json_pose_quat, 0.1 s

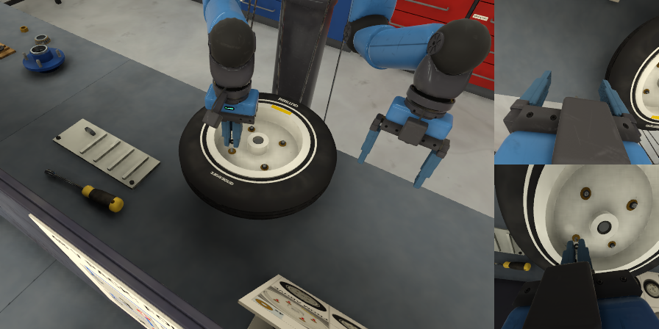R 483 112 141, 0 -1 -100, -37 93 -1, 9. L 415 421 183, 25 0 -97, 0 -100 0, 94. Base. Camera 881 382 638, -55 -32 -77, -53 85 3
{"right": {"position": [0.483, 0.112, 0.141], "rotation": [0.002, 0.191, -0.982, 0.003], "gripper": 0.009}, "left": {"position": [0.415, 0.421, 0.183], "rotation": [0.001, -0.992, -0.001, -0.124], "gripper": 0.094}, "base": [0.000, 0.000, 0.000]}

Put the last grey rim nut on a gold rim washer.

{"right": {"position": [0.484, 0.111, 0.136], "gripper": 0.000}, "left": {"position": [0.415, 0.421, 0.184]}}
